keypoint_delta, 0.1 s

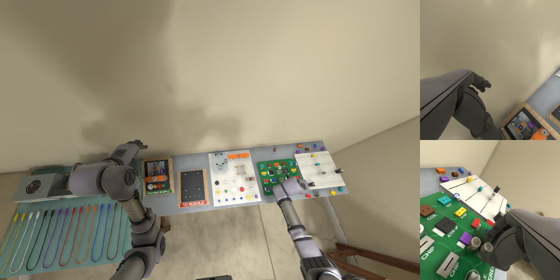R 508 892 122, 4 100 1, 99 -5 11, 14, tips 15 31 124, 22 61 126, 5 60 125, -12 43 56, -28 40 51. L -290 557 178, -7 100 6, -5 5 -100, 96, tips 15 12 123, 26 -105 124, 5 -106 125, -16 -106 122, -40 -102 103. Base. Head -6 64. Camera 930, 0 90 43, 100 0 0

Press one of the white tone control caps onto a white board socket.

R500501500500500499500500499t500501500i500500500m500500500r500500500l500500500 L500500500t500500500l500500500 B500500500
